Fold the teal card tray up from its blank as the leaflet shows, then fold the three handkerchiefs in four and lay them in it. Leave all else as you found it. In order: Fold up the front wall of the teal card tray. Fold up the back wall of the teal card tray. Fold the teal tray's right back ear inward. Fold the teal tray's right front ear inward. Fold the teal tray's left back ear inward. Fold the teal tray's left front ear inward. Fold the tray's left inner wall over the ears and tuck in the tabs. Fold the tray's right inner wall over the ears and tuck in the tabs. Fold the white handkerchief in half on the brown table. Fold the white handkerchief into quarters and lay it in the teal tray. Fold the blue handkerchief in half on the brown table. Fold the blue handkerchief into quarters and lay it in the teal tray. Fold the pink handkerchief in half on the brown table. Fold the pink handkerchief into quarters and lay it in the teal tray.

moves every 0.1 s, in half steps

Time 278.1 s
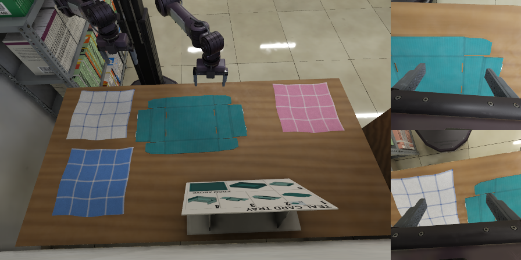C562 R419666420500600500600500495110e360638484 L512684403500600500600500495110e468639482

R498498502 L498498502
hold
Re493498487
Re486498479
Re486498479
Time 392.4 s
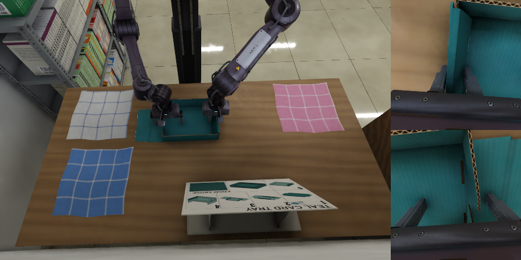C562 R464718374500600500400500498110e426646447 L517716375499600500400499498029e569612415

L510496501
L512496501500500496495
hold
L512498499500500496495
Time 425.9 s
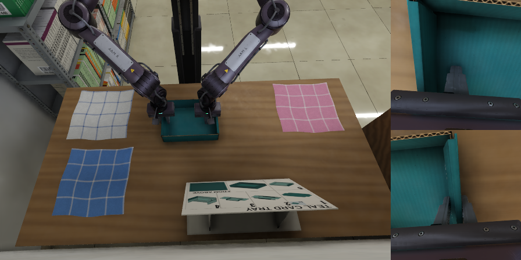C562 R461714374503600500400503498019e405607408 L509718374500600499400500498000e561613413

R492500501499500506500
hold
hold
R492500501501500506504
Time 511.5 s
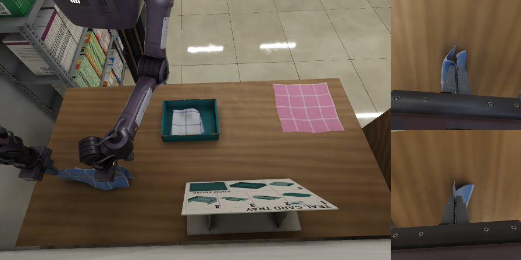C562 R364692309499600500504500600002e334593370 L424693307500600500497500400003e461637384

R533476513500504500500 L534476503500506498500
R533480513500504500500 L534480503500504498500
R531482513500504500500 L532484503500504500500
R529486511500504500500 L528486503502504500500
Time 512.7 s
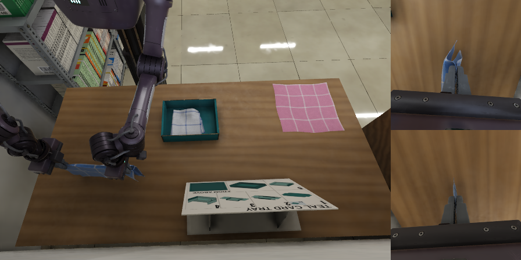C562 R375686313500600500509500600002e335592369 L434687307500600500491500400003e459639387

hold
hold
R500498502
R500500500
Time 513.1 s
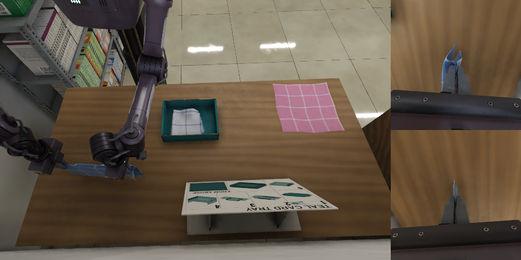C562 R375686313500600500509500600002e335592369 L434687307500600500491500400003e459639386

hold
hold
R500498504
hold
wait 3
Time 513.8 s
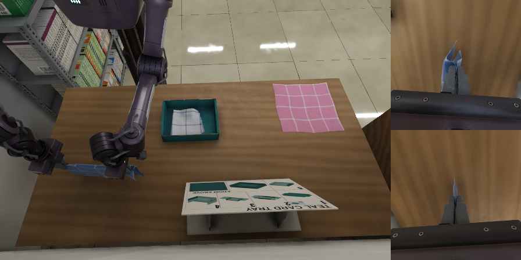C562 R375686313500600500509500600002e335592369 L434687307500600500491500400003e459639386

Le508502501
Le511506505
Le511506505
R501500506 L501498506500502500500
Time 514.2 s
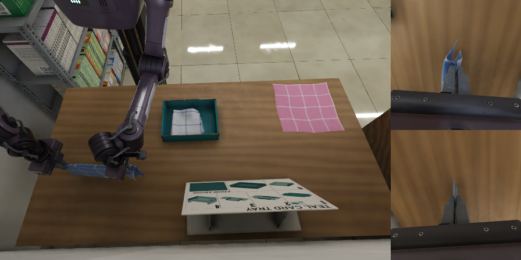C562 R375686313500600500509500600002e335592369 L434687307500600500491500400003e460640389

R501504514 L499502514
R502508524 L498508522
R503512534e487502507 L501512532e508514525
R504516540498500500500 L504514538498500498500e515518535
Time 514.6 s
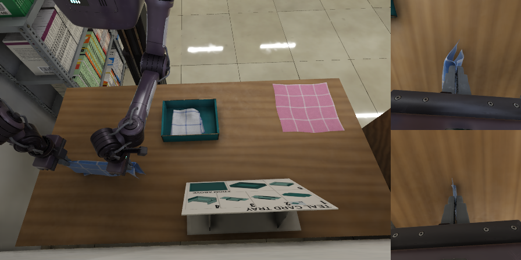C562 R376689318500600500509500600002e332592370 L434689312500600500490500400003e460642393

R504516540496500500500 L504516540496500498500e518518537
R504516538494500501500 L504516538494500501500e519516536
R504516538490500501500 L505518536492500501500
R503518536488500501500 L505520536488500501500
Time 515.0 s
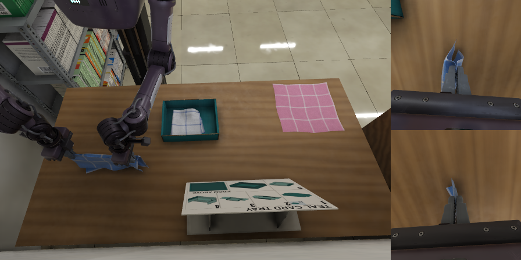C562 R376693326499600494509506599002e326594374 L435693320500600494491495401003e465646403

R501520536488500501500 L503520536486500501500
R503520534484498502500 L503518534484500502500
R503520534482500502500 L505520534484500502500
R503520534482500502500 L505522534484500502500
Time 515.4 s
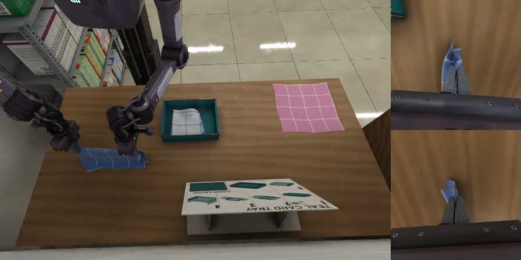C562 R377698333498598482509518598002e321597379 L436698328499598482491482402003e477649412

R505522534482500502500 L503522532482500502500
R503522532482500502500 L503522530480500502500
R503522530480500500500 L505522530480500504500
R503522530480500500500 L503522530482500504500
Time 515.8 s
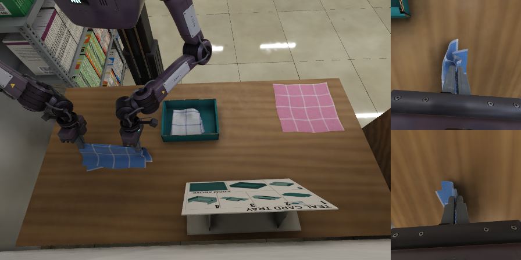C562 R378703340497595468509532594002e316601384 L436703334498595468491468406003e499645413

R503522530482500502500 L501522530482500502500
R503522528484500502500 L503524528484502502500
R502524526484500502500 L504526526486502501500
R502524524486500501500 L502524526486500501500
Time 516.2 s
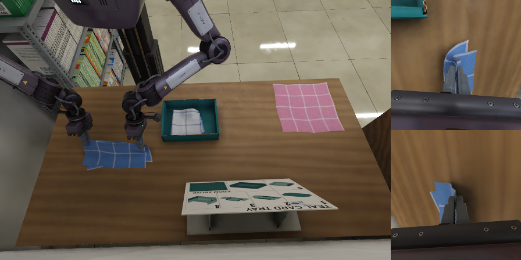C562 R378708345496591458508543590002e314604388 L437708339497591458491458410003e515637406

R502524526488498501500e506504497 L502524526488500501500
R502524524490498501500e509502493 L502524524490500501500
R502520520492500501500 L502522520492500501500
R502518516 L502518516
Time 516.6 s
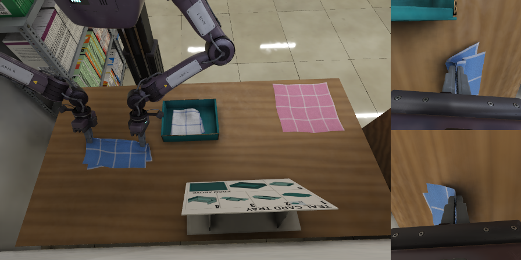C562 R379714350495587451507549587002e316605387 L437714345496587451492451413003e519632400

R499514512498500500500 L501514512498500500500
R499508508 L501508510
L501502506
hold
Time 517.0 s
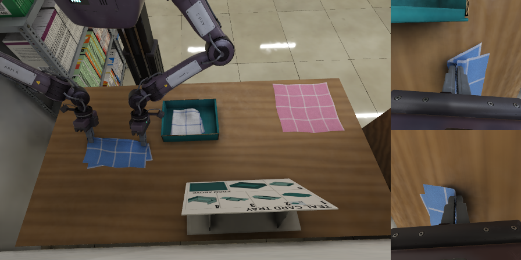C562 R379715351495587450507550586002e317606387 L438715346496587451492450414003e519632399

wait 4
R500500500 L498500500
hold
hold
R500498502 L500500502
hold
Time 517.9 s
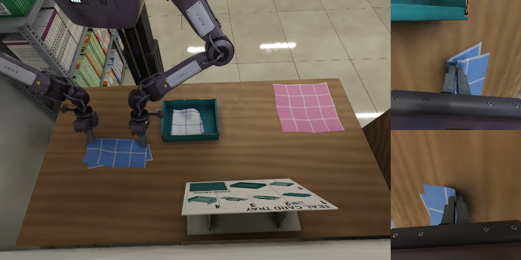C562 R379715351495587451507550586002e317606387 L437715346496587451492451413003e518632399

L500500502500500500511
L500498502
hold
hold
hold
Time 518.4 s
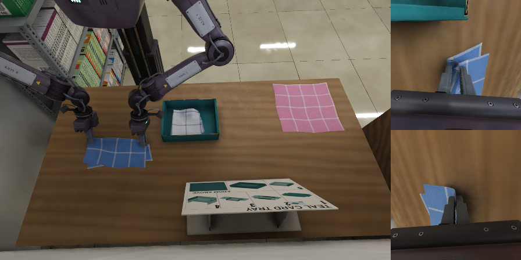C562 R379715351495587451507550586002e317606387 L437715346496587451492451413014e518632399

hold
hold
L500498502
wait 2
L500498502500500500493
L500500502500500500493
L500500502498500500493
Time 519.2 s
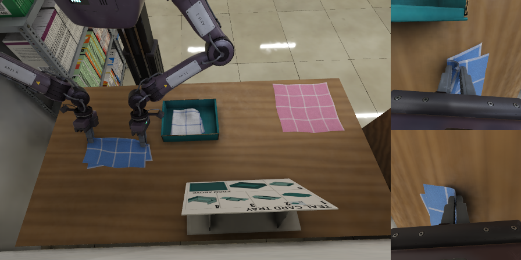C562 R379715351495587451507550586002e317606387 L438715346496587451492451413010e518632399

hold
L500498502500500500500
hold
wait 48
L500498502
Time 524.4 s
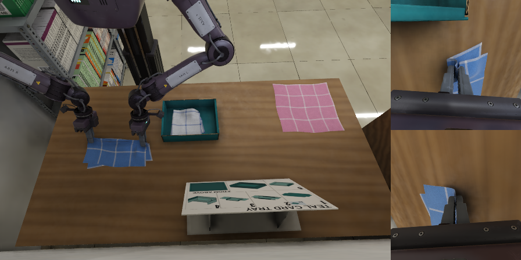C562 R379715351495587451507550586002e317606387 L437715346496587451492450414007e518632399

R500498502498498500500 L501492506500498500500
R500496502498496500500 L501484510500496500500
R500496502500496500500 L501482514500494500500
R498496502500494500500 L501482514500494500500
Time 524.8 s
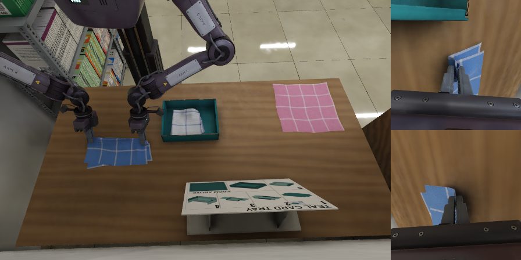C562 R379715351496586450506550586002e317605387 L438713347497587451494451413007e519632399

R498496502500492500500 L502484516500492500500
R500498502500492500500e492498505 L500486518500492500500
R500498502500492500500e489500509 L500490520498492498500
R500498502500492500500e491498507 L500494520498492498500
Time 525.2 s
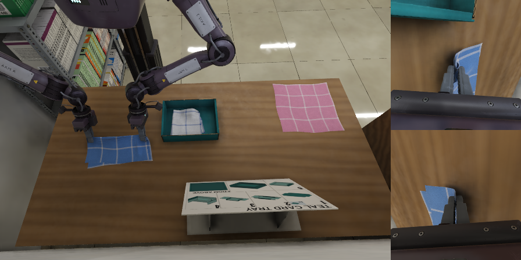C562 R379715351499587450500550587002e315604388 L438710351500587450499450413007e519631398

R500498500500494500500e496500504 L499498514500494500500
hold
hold
hold
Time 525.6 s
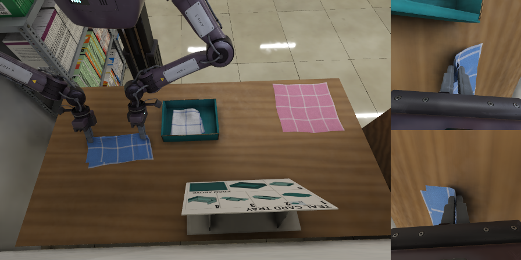C562 R379714351501587450498550587002e314604388 L438710352502587450502450413007e519631397

R500498502500496500500 L499500510500496500500
R500500502500492500500e495500507 L498502518500492500500
R500500502498492500500e491504511 L498506520500492500500
R500500502500492500500e493504509 L500510518500492500500
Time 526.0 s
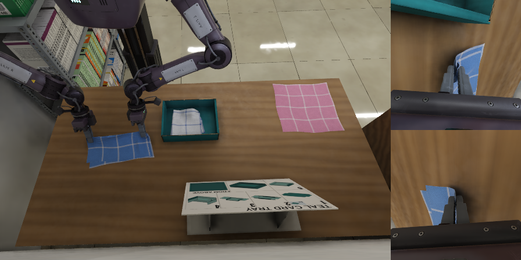C562 R379715351503587450493550586002e313604389 L438711356504587451506451413007e517632395

R500500502500492500500e493502509 L500512516500492500500
R500502502500494500500e495504511 L499514514500494500500
R500502504500496500500e495506511 L499514512500496500500
R500500502500496500500e495506509 L499512510
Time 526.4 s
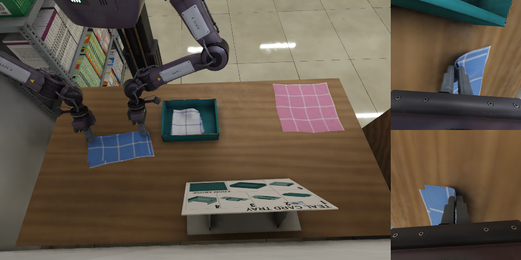C562 R379715351505587451490550586002e312605392 L437714358506587451510451414007e515633394

L501506506498498500500
L500500502
hold
hold
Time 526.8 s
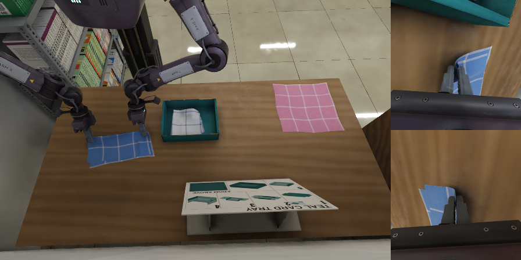C562 R379715351506587451489550586002e311605392 L437715358506587450510450414007e514633394

R500498504498500498511 L501500506500500500506
R501498508498500498518 L501500508498500500513
R499496510 L499498510
R499496510500500500520 L499498512500500500515
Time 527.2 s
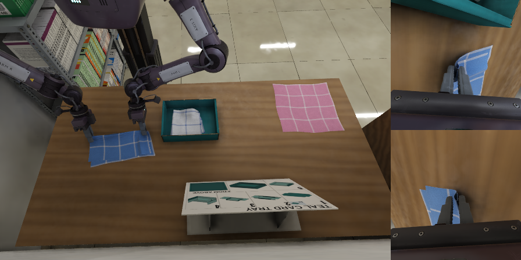C562 R379715352506586450489550586018e311605393 L437715360506586450510449414014e514633392

R497496514 L498496516
R498496520e493506515 L498496520
R498496526e488506521 L496494524
R497494528e488504519 L497492528
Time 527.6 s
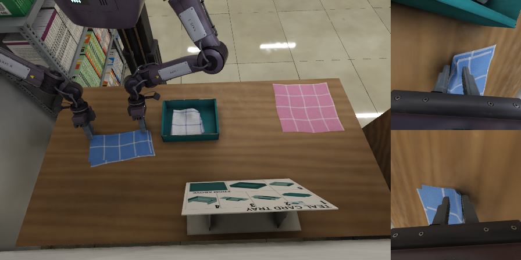C562 R378714357506586450489550586022e309606396 L436714364506586450510450414022e513632390

R497488528504500500500 L497488528504500502500
R498484526508500501510 L496484526508500501510
R502476518514500503500 L496478522516500502500
R501470512522500504500 L496470516522500504500
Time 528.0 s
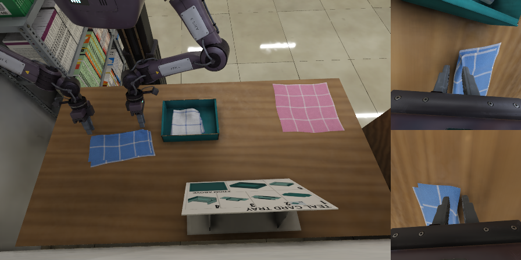C562 R378710361506591458489543590028e306604399 L435710369505591459511458410022e515633394

R500466504524500504522 L503466506522500504522
R501466494522500504500 L503466494520500502500
R501466488520502502500 L505466485520500502500
R501472488518502502500 L505472485516498502500
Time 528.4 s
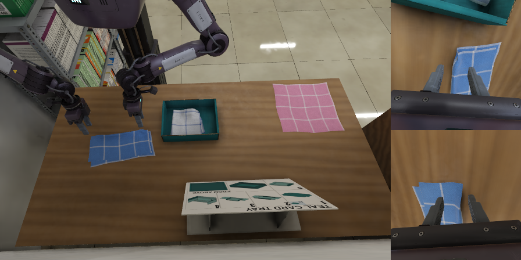C562 R378702360504596473489527596044e307603397 L436702368503597474511474404044e515639418

R500486496 L507488493
L504496498
hold
L500498500500500500500
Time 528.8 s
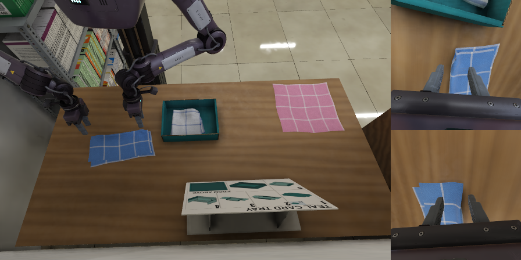C562 R378702360503597476488524596044e308603395 L436702367503597476512475404044e513640423

hold
L500500502
R504498496500496500500 L500500504500496500500
R509498485500488502500 L497500508498488502500
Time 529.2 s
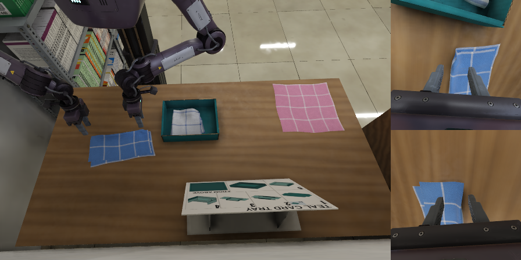C562 R378702359504597476486524596044e308603395 L436702367503597476514476404044e513640423

R514498475502480504503 L491500513498480504503
R521498466504472504500 L485500515501472506500
R527500463504466504505 L482500518501468508505
R529500463504464504500 L479498516501466508500
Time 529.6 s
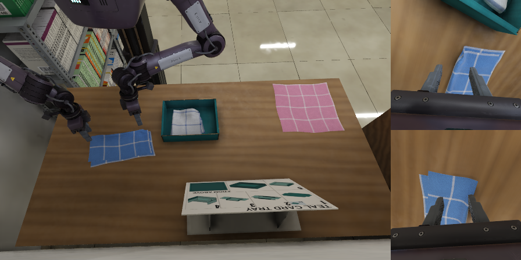C562 R383702351506598480464521591047e313602389 L433702370504597477536477410049e512640419

R529500467505464506508 L477498514499466508503
R529498467503466506500 L477500512499466508500
R531500471502466504500e539490464 L477502508501466506500
R532500473504464504500 L474502506501466506500
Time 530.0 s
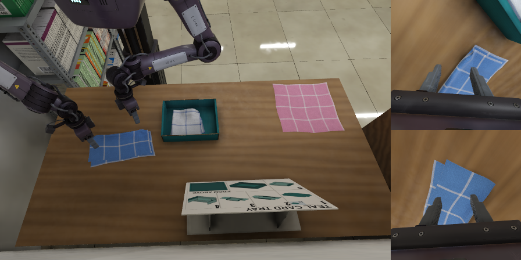C562 R389702343507599485440517578052e321601381 L427702372505597478560480422052e508642414

R532500477504464504504 L474502504501466508504
R532502481504466504500 L474502500501466508500
R533502483503466506500 L476502498501464508500
R531502483503464506500 L476502496499466508500
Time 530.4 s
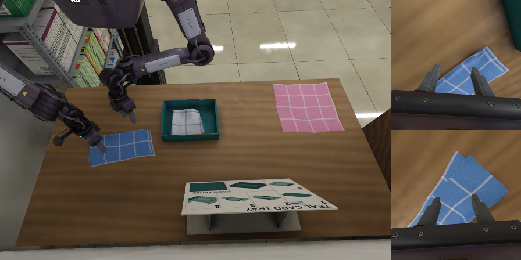C562 R396703339507599490420512559056e330600374 L422703372504598480580484442056e502644412

R531504485504464504504 L475504492499466506505
R531506489504466504500 L477504490501466506500
R529506491504466504503 L477506488501466508500
R528504493504466504500 L479506488499466508500
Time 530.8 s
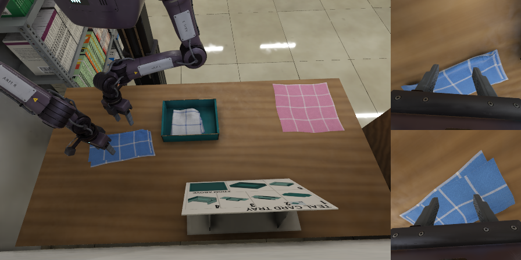C562 R403704335506600496407507536063e340599369 L416705369504598481593489465061e495646411

R528504495503466506500 L479506486499466508504
R526506498503464506500 L480506482501466508500
R526506500504464504504 L482508480501466508500
R522508502504466504500 L482508480499466506500
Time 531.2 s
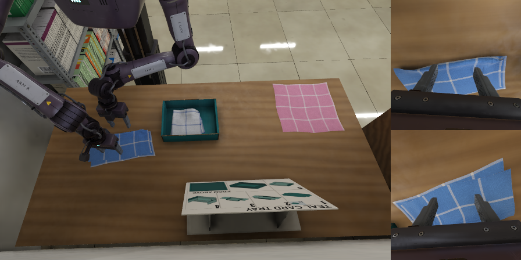C562 R409706335503600500401503510067e350599366 L412706364504598482599495491065e487648413

R520508502502468504500 L484506479499468506504
R516506502502470504500 L488506479501470506500
R514504503502474504503 L492506483501474506500
R510504503502480504500 L495504488498482504500
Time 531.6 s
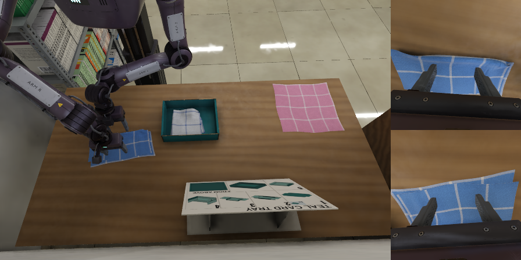C562 R412708335500600503401500488070e358598365 L409708360503599483599499512069e480649414

R506502503502488502500 L497502494498488502500
L498500498
hold
hold
L500498502
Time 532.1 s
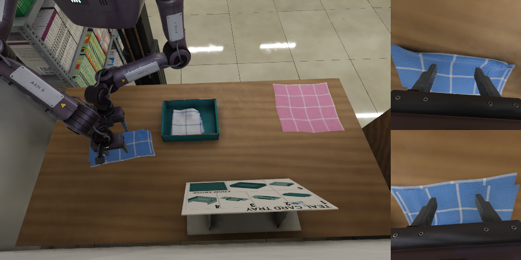C562 R413708335499600503401500485070e360598365 L409708359503598483599500516069e479649414

R500500502 L500500502
R500506502 L500504500
R500512504500498500500 L500510500
R500518504 L500516500
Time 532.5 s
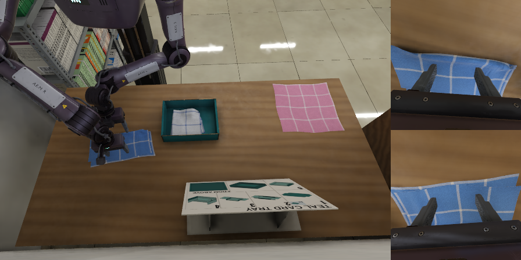C562 R413710335499600503401500484070e361599365 L409710359503598483599499516069e478649415

R500520504 L500518500500500502500
R498520502 L498520502
R498520502 L500518502
R500518504 L500516502
